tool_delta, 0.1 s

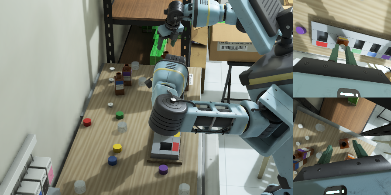R 82 949 1880, -18 94 30, 86 0 51, 64. L 72 968 1356, -9 100 1, 11 0 99, 22. Base. Camera 1102, 0 55 83, 100 1 0

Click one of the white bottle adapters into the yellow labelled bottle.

R500500500 L500500500500500500490 B500500500
